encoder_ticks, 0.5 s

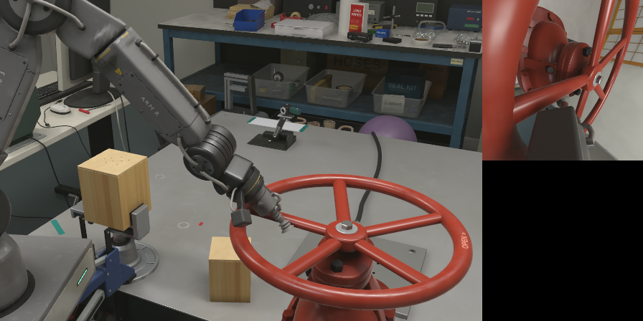R joints -46 23 -29 122 44 -6 -122, 565 137 456, 70 2 -72, 70 16 69, 40. Torso joints 533. Base. Camera 561 -674 953, -9 91 -41, 99 10 0
1522,2307,1714,3436,2549,1984,658,40,533,0,0,2048

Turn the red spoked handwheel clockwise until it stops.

1424,2348,1634,3404,2600,2016,662,40,533,0,0,2048
